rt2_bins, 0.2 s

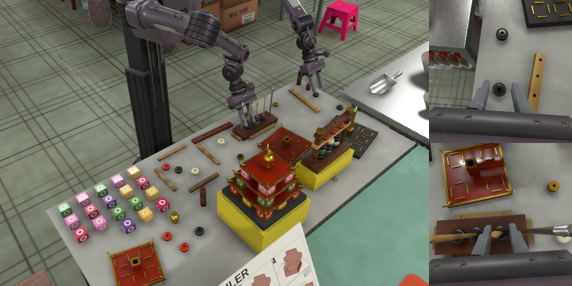R 469 -88 874, 47 -17 -87, -34 -94 0, 31. L 624 290 868, 47 -18 -87, -35 -94 0, 38. Base. Camera 933 -1152 1812, -37 64 -67, 86 50 0

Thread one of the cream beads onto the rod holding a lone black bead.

0 124 129 140 128 128 128 184 128 128 128 128 128 128 167 128 128 128
